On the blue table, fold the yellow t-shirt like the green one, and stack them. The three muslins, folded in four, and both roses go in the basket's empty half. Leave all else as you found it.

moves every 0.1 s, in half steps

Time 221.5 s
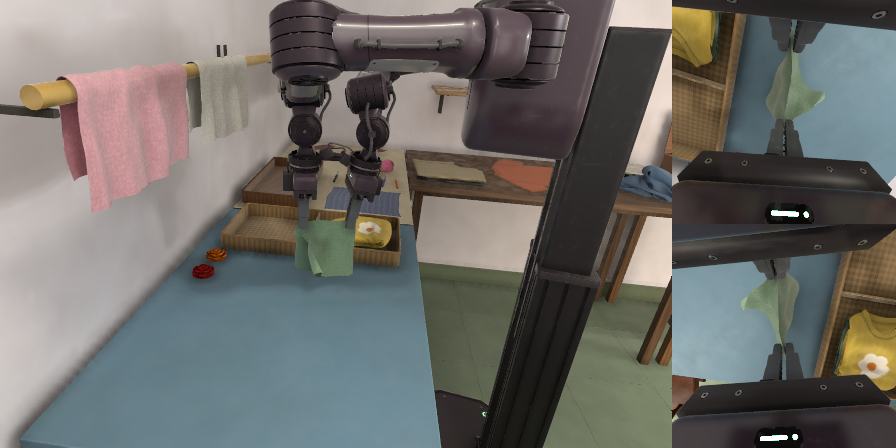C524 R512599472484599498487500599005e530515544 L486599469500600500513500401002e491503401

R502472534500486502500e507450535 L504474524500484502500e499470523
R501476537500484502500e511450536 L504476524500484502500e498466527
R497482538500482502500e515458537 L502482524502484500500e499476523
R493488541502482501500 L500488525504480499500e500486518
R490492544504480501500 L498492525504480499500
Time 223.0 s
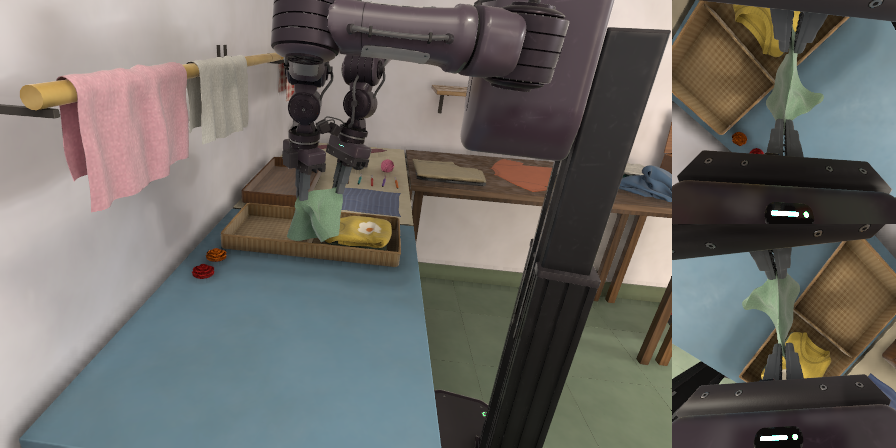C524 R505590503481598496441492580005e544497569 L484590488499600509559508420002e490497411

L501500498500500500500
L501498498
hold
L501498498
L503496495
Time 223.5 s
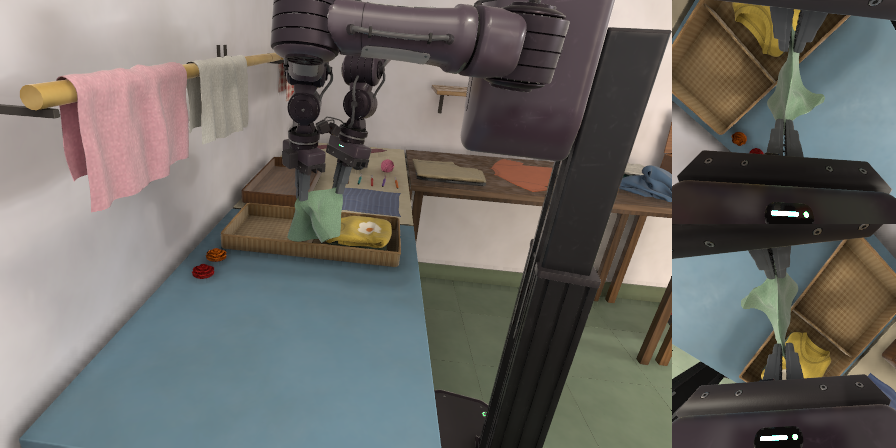C524 R505590503481598496441492580005e544497569 L484590487499600509559508420002e490498411

R501498498
L501498498
hold
hold
hold
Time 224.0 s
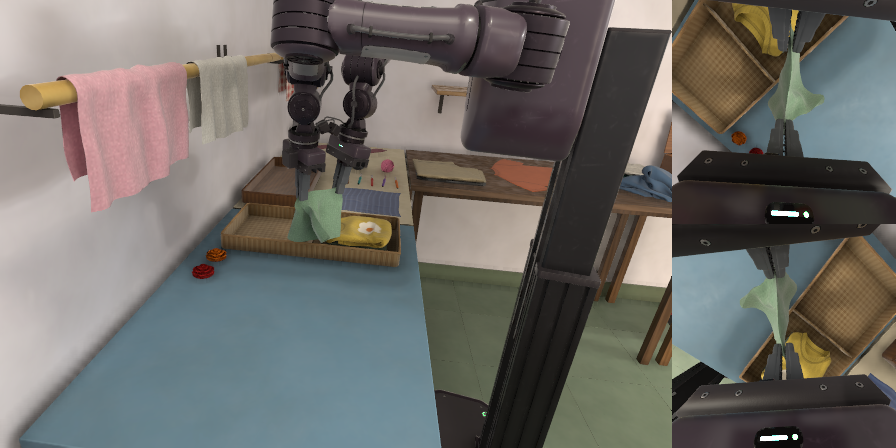C524 R505590503481598496441492580005e544497569 L484590487499600509559508420002e490497411

R496498517503490503500 L500498508502492501500
R487496532503482505500 L496496519507482502500
R482496537506480507500 L494496526508480506500
R480496538506480509500 L494496526508480508500
R480496536507480511500 L494496524510480508500
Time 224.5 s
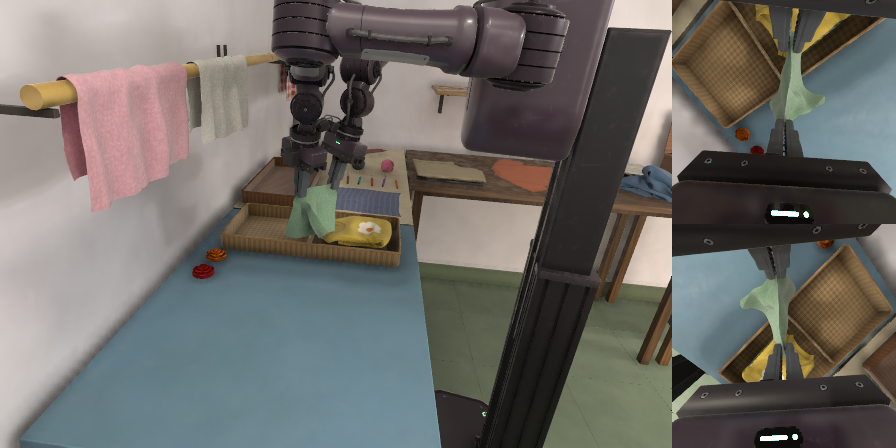C524 R501590511477597497431486571005e549496574 L482590492493599514569515429002e490499412

R479498534507480511500 L495498522512482507500
R479498532508480508500e515492513 L495498522510482508500
R479496534508480508500e515486511 L493498522510480508500
R479496534507480511500e520494516 L493496522510480508500
R479498534507480511500e523500517 L495496522510482508500
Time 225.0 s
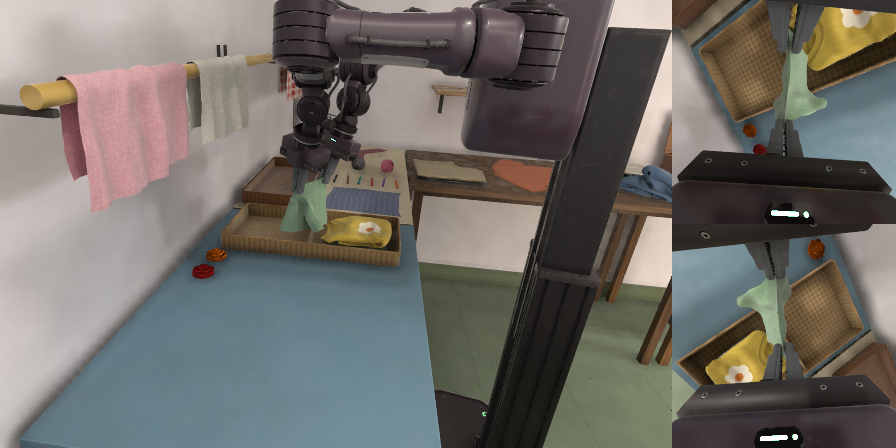C524 R495590520469595498420475555005e554494578 L480589499483596521579526445002e490501413

R479496534506480509500 L495496524510482508500
R479496534506482509500 L495498522510480506500
R479496534507482511500 L493496520510480508500
R479498532509480510500 L491498521508482508500
R474500529507484513500 L486500520509484510500
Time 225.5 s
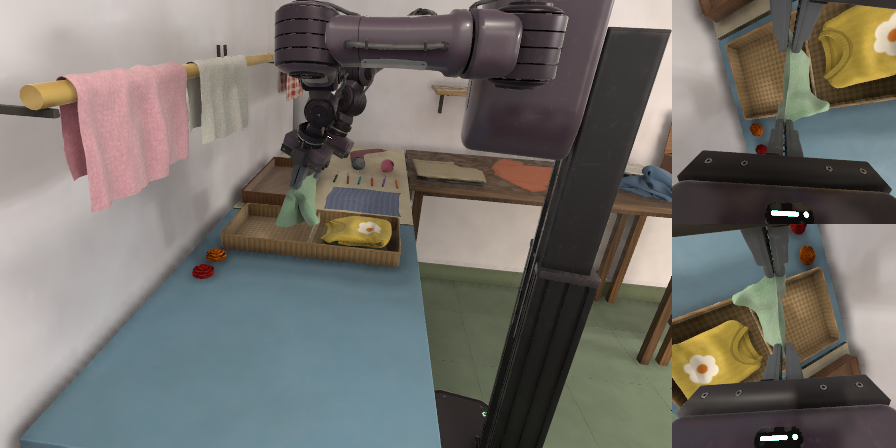C524 R488589530461592497414464537005e561494582 L478589506472593526585536463002e490503417

R470502528506488515500 L478500520507488513500
R465502525506490515500 L472502519506492515500
R462502523506492515500 L467504518506492517500
R462502522504494517500e500506502 L467502516507492519500
R462502522504494517500 L467502516506494517500
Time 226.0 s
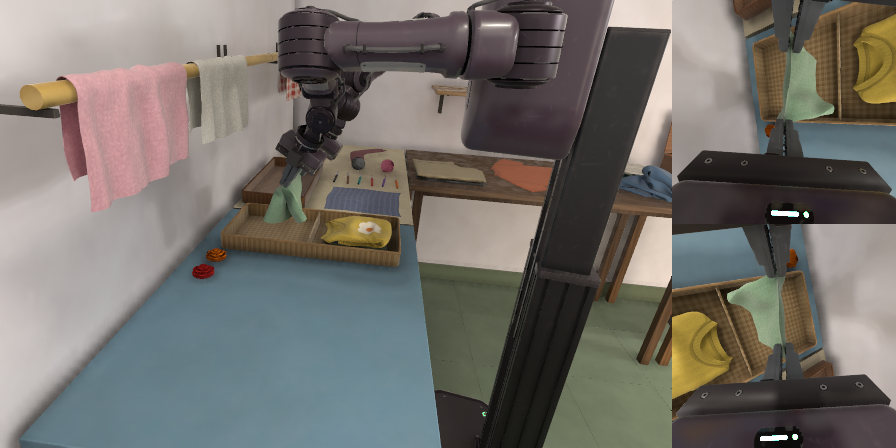C524 R478590537448585497417450527005e564496584 L470590512457586528582550473002e491505422

R462502522506492517500 L467502516506494517500
R462504522506492517500 L467502518506492517500
R460502522505492519500 L467502518507492519500
R462502523505492519500 L467502516507492519500
R462502522504494517500 L469502516506494517500
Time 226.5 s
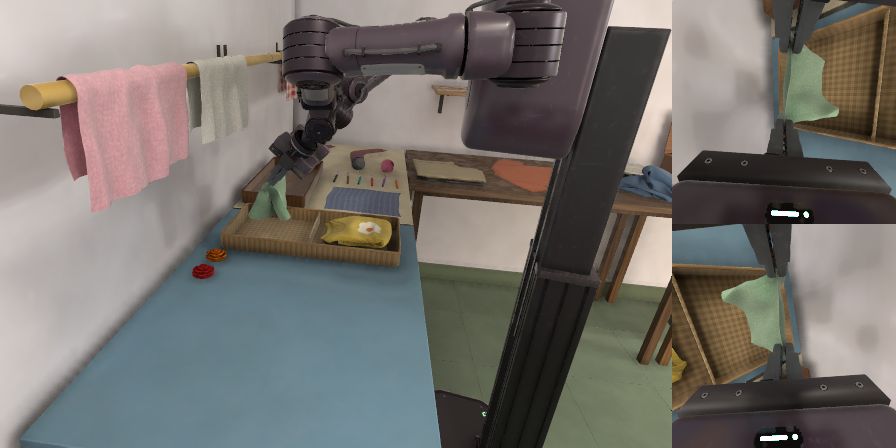C524 R467591544435576496425436518005e565499585 L461591518442576529575564482002e492508427

R462502520504494517500e488510495 L469502516504494517500e507504529
R467502518504494516500e488508495 L472502513504494516500
R473498515503494514500 L476498512505494513500
R480498509502496510500e502526500 L483498506504496509500
R487498505501498506500e502522501 L490498502502498508500
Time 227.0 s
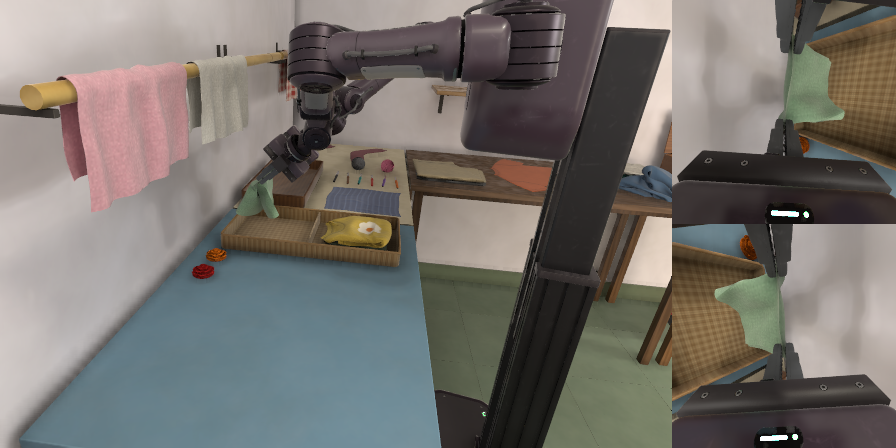C524 R458592548426567495433427511005e565503585 L453592522432567529567573489002e494509432

R497500503e500512500 L496500499
hold
hold
hold
hold
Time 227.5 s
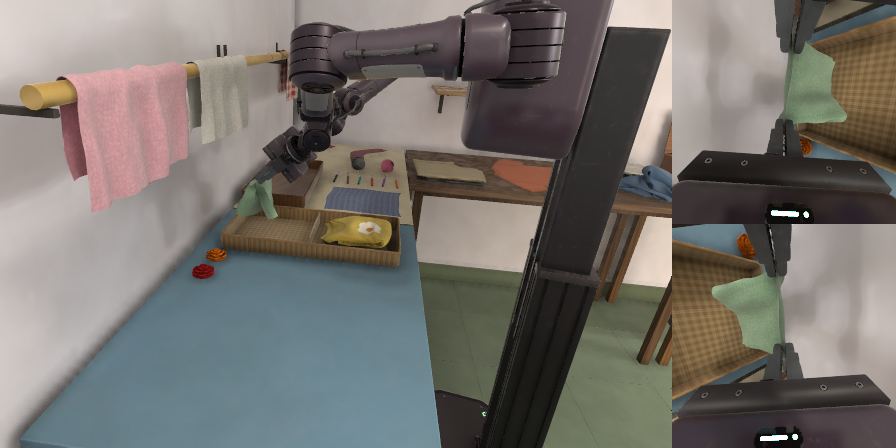C524 R457592549425566494434426511005e565504585 L453592523431566529566574489002e494510433

hold
hold
hold
hold
hold
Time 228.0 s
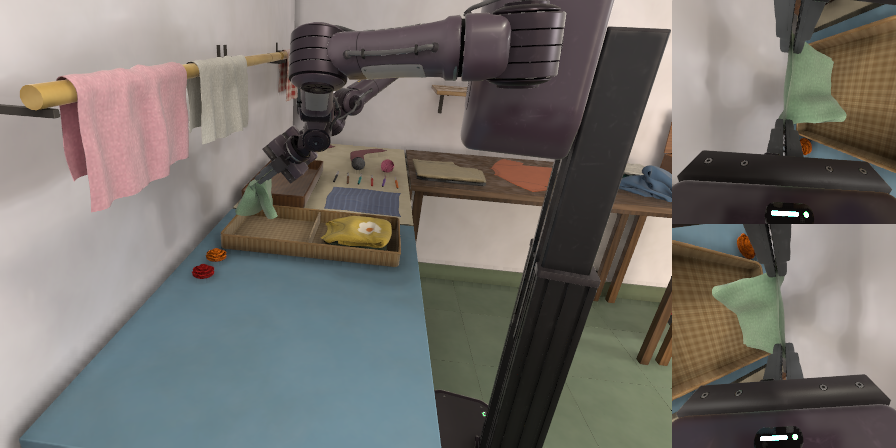C524 R457592549425566494434426511005e565504585 L453592523431566529566574489002e494510433

hold
hold
R498500500502502501500 L497500497500502502500
R494502501503504503500 L489502498500504502500
R490506500501506504500 L484506500501506504500
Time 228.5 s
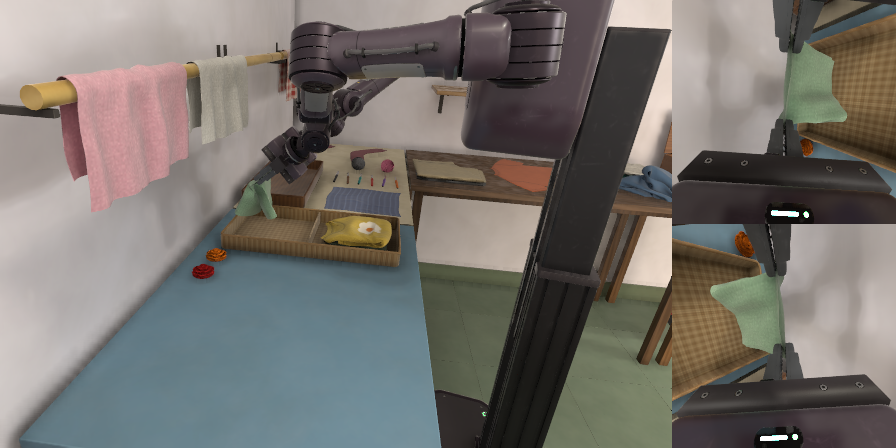C524 R456592549424565496435425512005e564505585 L452592523431565530565575488002e494509433

R486510503501508504500 L480508501501508506500
R484510504503508505500 L478508503503508505500
R486508501503510505500 L478508503503508503500
R488508503501510506500 L478508501501508506500
R486508501501508506500 L478508501501508506500
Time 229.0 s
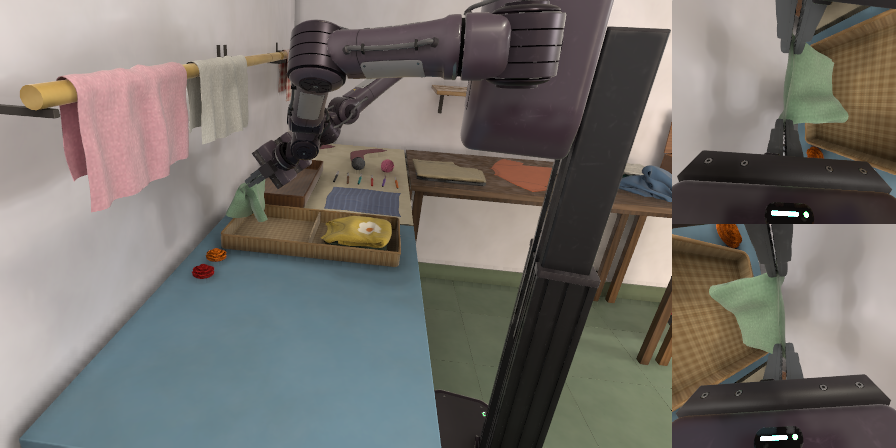C524 R452595550421562503440422516005e561508582 L445595524430562536561578484002e494509433

R486510503501508506500 L478510503501510506500
R486508503501508506500 L476510504501510506500
R488510503503508503500 L480510503501508506500
R490512500503508503500 L485512499501506504500
R494516499 L491516498
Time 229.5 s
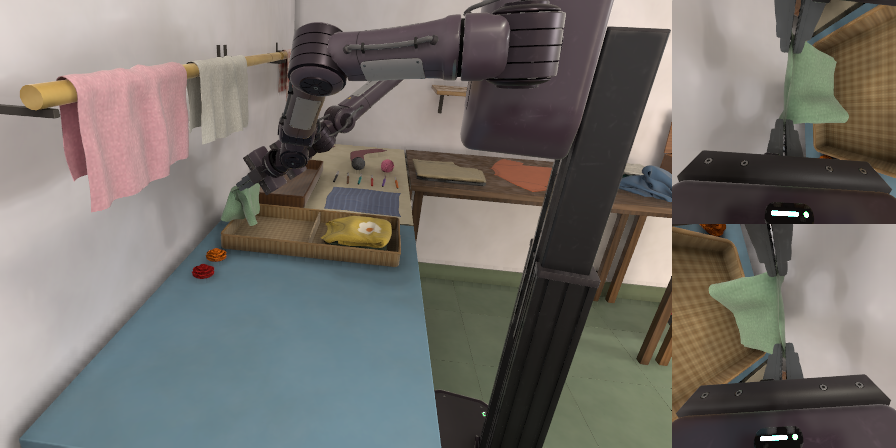C524 R448599551419558509444419519005e557512579 L439599526430558542556581480002e494510434

R500522500 L498522499502502501500
R504524499 L501524498
R504526499e487512487 L503526495e507532502
R504526499 L503524495
R503520497 L505522495
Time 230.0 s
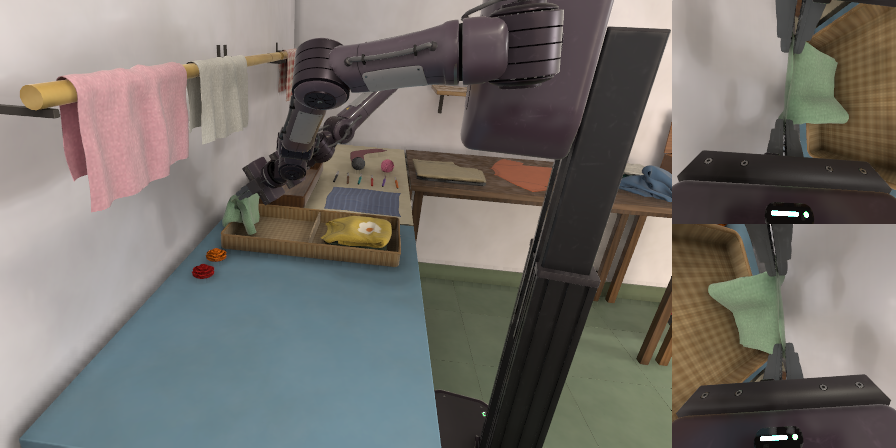C524 R447606551419558510445419519005e555516577 L439606526431558543556581481002e496516435

R512514497500498498500 L513514495500498500500
R522506497500496498500 L525508492498494499500
R526502496500494498500 L529502493498494499500
R526502496500494498500 L529502493500494498500
R523502494500494498500 L527502491500494498500
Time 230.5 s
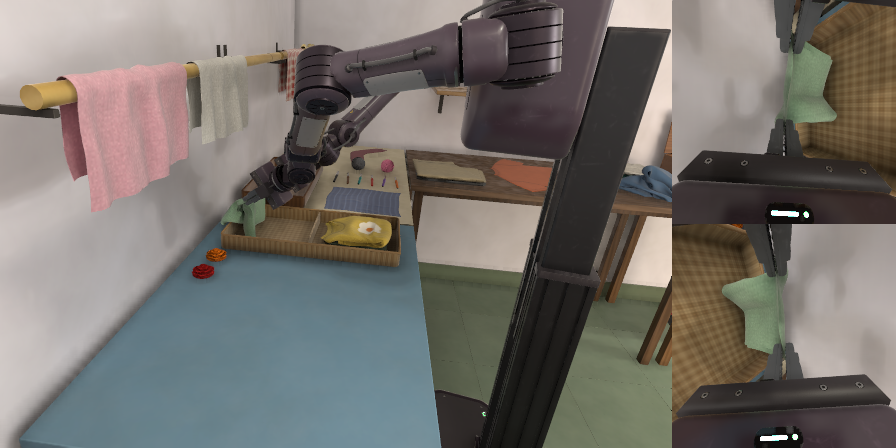C524 R452609551420559506443420518005e557516579 L445608525430559540557580482002e496518435

R521502495500494498500 L526502490500494498500
R521502495500494498500 L527502491500494498500
R524502496501494498500 L527502491500494498500
R524506496501494496500e514506507 L527506493500494498500
R521508495499494496500e516512506 L525508492499494496500
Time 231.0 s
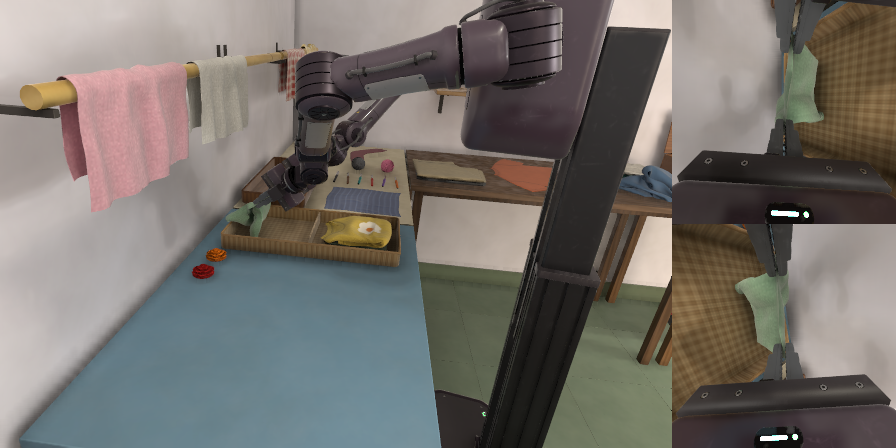C524 R458610550421561501440422515005e561516581 L452610524429561535560579485002e497521434

R522510497499494496500 L525510492499494496500
R520510497499494496500 L525510492499494496500
R521512495501496496500 L527510491499494496500
R521512495501496496500 L525510492501494496500e506510507
R519510495499496496500 L523510492501496496500
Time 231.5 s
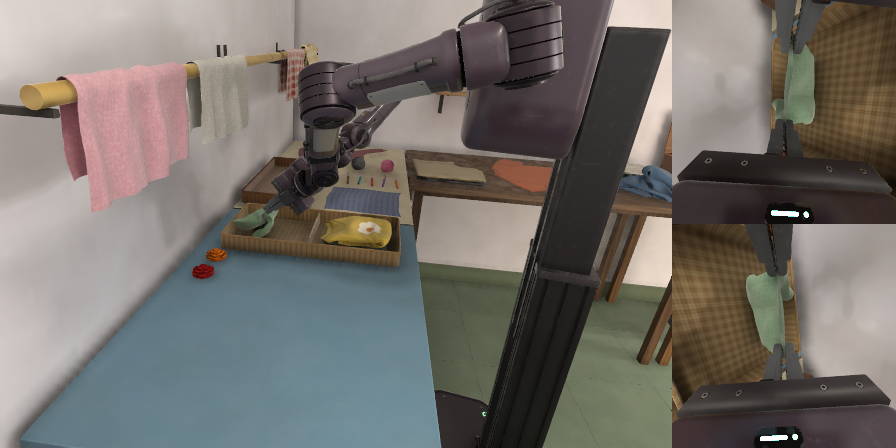C524 R463614549423564497436424512005e564517583 L458613523430564531564576488002e498524434

R516506498499496496500 L519508495499496496500
R512504499 L515504494
R508502498500498498500 L509502496
L505500495500498500500
R502498500
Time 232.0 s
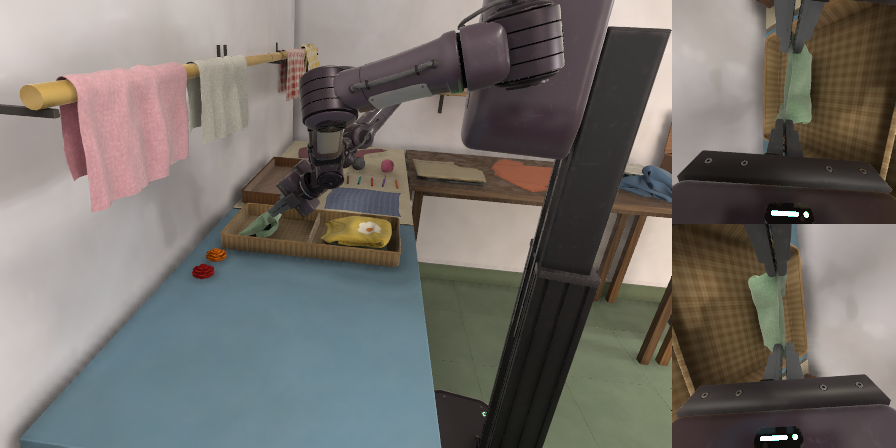C524 R466615548425566494434426511005e565517583 L461615522431566529566574489002e498526435

L501498498
hold
hold
R506502499502500500500 L505500497
R510506498 L509506496500500498500
R514510497500500498500 L515510494
